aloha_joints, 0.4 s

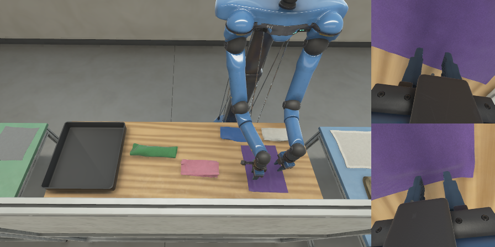R joints -16 33 58 3 -85 -72, 622 -49 61, 8 8 -99, 100 -5 8, 35. L joints -10 22 77 4 -96 -67, 569 109 66, 4 -8 -100, -98 -21 -2, 35. Torso joints 786. Base. Camera 1029 -481 1278, -54 0 -84, -1 100 1
[-0.181, 0.379, 1.345, 0.076, -1.673, -1.169, 0.37, -0.277, 0.570, 1.017, 0.053, -1.489, -1.250, 0.37, 0.786, 0.000, 0.000, 0.000]

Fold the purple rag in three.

[-0.166, 0.512, 1.073, 0.006, -1.583, -1.389, 0.37, -0.317, 0.598, 0.923, 0.005, -1.514, -1.256, 0.37, 0.786, 0.000, 0.000, 0.000]
